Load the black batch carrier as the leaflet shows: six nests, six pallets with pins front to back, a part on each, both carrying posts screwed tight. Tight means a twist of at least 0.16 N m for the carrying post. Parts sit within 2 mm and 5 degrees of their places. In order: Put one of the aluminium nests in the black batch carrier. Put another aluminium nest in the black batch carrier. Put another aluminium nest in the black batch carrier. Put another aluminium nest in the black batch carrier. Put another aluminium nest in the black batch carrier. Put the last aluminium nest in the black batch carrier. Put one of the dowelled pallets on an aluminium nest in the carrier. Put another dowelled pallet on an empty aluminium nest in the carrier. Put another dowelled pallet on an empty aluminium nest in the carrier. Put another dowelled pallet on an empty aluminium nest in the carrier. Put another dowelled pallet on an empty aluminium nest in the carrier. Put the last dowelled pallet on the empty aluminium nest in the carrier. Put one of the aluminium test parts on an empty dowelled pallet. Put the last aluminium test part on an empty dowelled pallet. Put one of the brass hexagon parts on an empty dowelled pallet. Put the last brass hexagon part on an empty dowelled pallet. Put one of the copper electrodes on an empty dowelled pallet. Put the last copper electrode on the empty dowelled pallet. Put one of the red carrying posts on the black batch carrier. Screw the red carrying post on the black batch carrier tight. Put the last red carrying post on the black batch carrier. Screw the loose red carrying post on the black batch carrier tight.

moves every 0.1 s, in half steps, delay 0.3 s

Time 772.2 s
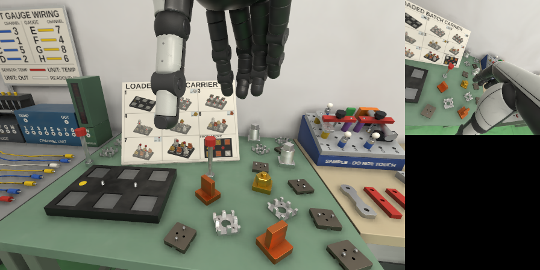C524 R502515310499600500551500586136t521485675i530648677m506649678r482650673l460647646e408437218

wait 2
Ri501500500m501500500r500485502l500497502
Ri503500500m502500500r501441491l502469509
Ri503500500m503500500r502416458l509424494
Rr503430425l510414454
Rr501469434l506446436
Rr501495466l501486452
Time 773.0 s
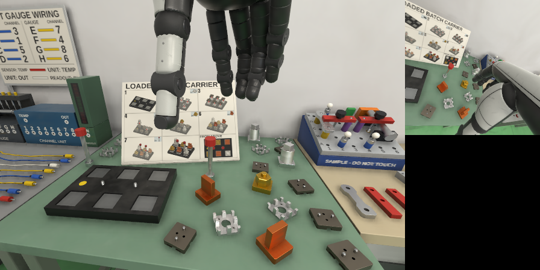C524 R502516310499600500551500586136t521485675i532648677m507649678r483607670l462626654e408437218

R500500500i501500500r501500492l500501479
Rr501500497l501500495
R500502500l501500497
R499512497r500500499l501500497e500514500
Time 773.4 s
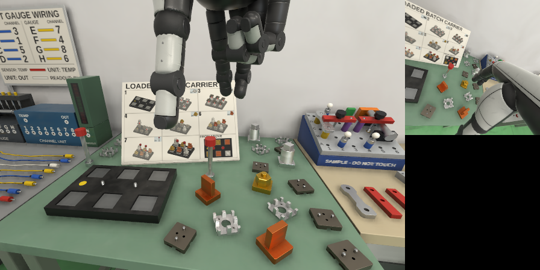C524 R502516310500600500551500586136t521484675i533648677m509649678r485557596l469555590e408437218

R499526497e500530500
R500540500l501501498e500540500
R500546500e502542501
R500550500e500542500
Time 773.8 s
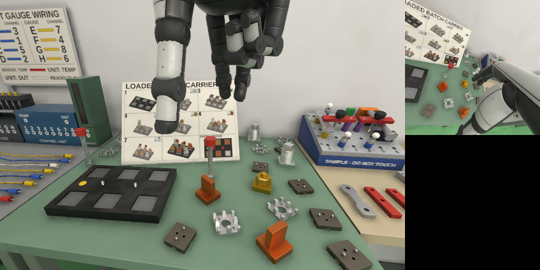C524 R502518310499600500551501586136t521484675i534648677m509649678r486557594l470554586e408438218

R501546498e500542500
R498542499e500542500
R498540499e498540499
R500538500e500540500
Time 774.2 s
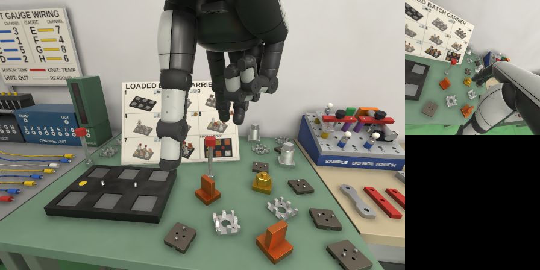C524 R502528310500600500551501586136t521484675i534648677m509649678r486557594l470555585e408447218

R501538498e500542500
R501540498e500542500
R500540500e500542500
R500542500e500542500
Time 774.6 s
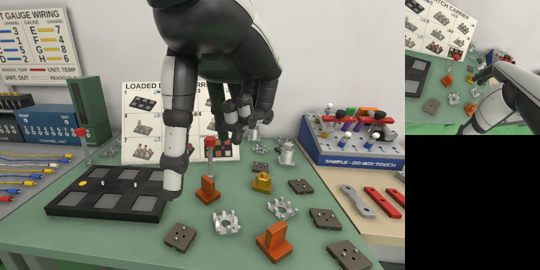C524 R502539310499600500551501586136t521484675i534648677m509649678r486557594l470555585e408458218

R498540499e500540500
R498536499e498538499
R500526500e498540499
R501512498e498526499
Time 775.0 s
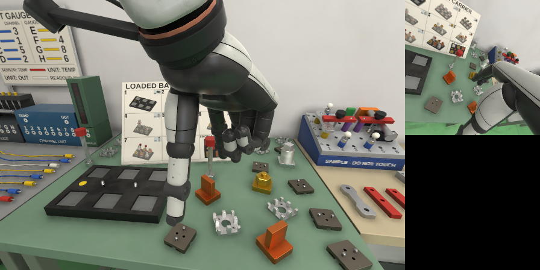C524 R502547310499600500551501586136t521484675i534648677m509649678r486557594l470555585e408465218

hold
hold
R500500500
hold
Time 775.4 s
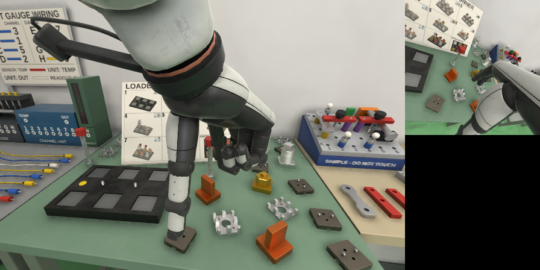C524 R502551310499600500551500586136t521484675i534648677m509649678r486557594l470555585e408473218

Rt500501500i500497501m500499500
R505498503500502500500t500506501i500490501m500493500
R516496509500506500500t500511501i500486501m500488500
R537504521500514500500t500515501i500489500m500488500
R558520535500522500500t500513500i500490499m500488500
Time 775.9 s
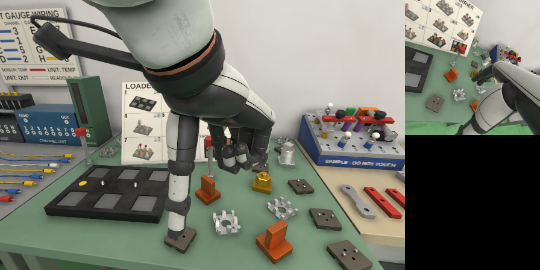C524 R502551310499600500551500586136t521485675i534646678m509649678r486557594l470555585e408473218

R574538544500526500500t500512500i500489500m500488500
R583548549501530498500t500513500i500488500m500488500
R585552552501532498500t500513500i500487500m500488500
R584554551501530498500t500512500i500488500m500488500
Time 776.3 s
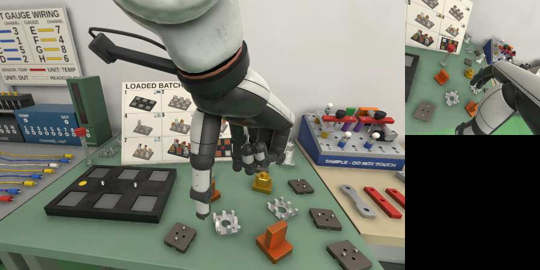C524 R514555317498600499563502577104t522504676i534627678m509630678r486557594l470555585e419472226

R585558550502530497500t500510500i500495500m500488500
R583560549502532497500t500503500i500495500m500495500
R576556545500528496500t500502500m500495500
R567556540501526494500t500499500i500499500m500499500
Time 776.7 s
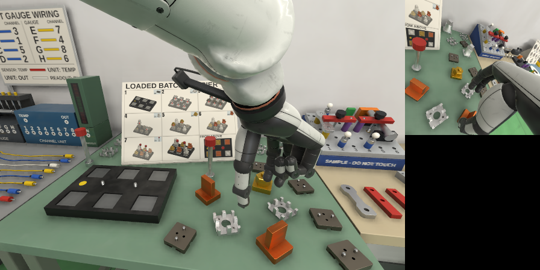C524 R533568329497600499580503560074t522519677i534613678m509615678r486557594l470555585e436475240

R546546528503518495500t500508499i500496499m500495499r500501498l500500498
R525532516502510497500t500502500i500499500m500499500r500501500l500501500
R510516506t500507500i500496500m500496500r500500499l500500499
Rt500498500i500501500m500501500r500500501l500500501
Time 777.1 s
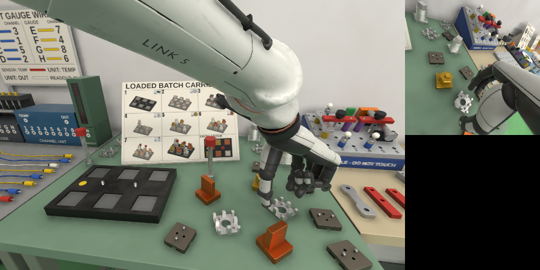C524 R547580337497600499589503545068t522521676i534610678m509611678r486557594l470555584e448482252

Ri500501500
hold
hold
hold
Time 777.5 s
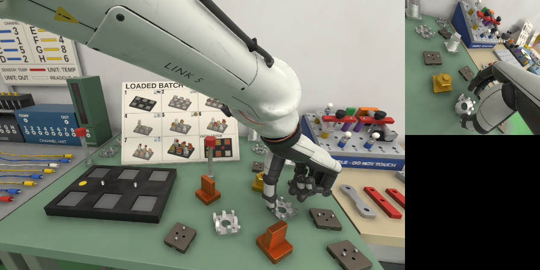C524 R549582338498600500590502543062t522525676i534608678m509609678r486557593l469556584e450483254

R499498497
R499496497
hold
R499498497
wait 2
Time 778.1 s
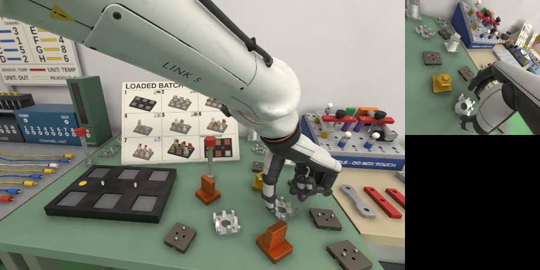C524 R549582338499600500590501543066t522523676i534610678m509610678r486557594l469556585e449483254

R497508498501500498500
R497518498
R497524498
R497522498
R495512497
R498502499501500498500
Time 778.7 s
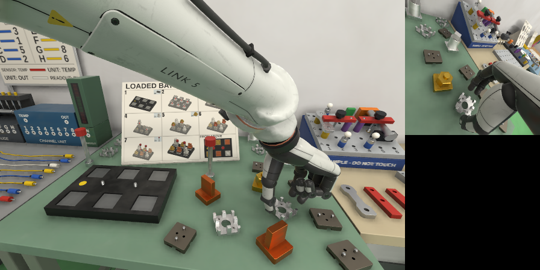C524 R549585338499600500590501543066t522523676i534610678m509610678r486557594l469556585e450483254

hold
R498498499
Rt500503500i500498500m500498500
Rt500505500i500495500m500496500
